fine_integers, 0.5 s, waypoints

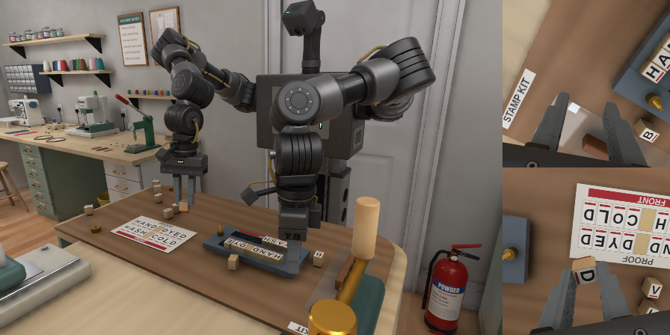R 581 -114 111, 10 0 -100, 40 -92 4, 23. L 640 230 87, 0 0 -100, -94 -35 0, 36. Base. Camera 1103 445 433, -79 -53 -30, -55 84 -2
58055,-11358,11051,30490,6329,1437,2337,63971,23029,8710,-25766,17931,16,3640,0,0,0

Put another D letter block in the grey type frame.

58705,-1281,10519,23902,18960,1724,1950,64010,23090,8700,-25762,17934,20,3640,-7,0,-1
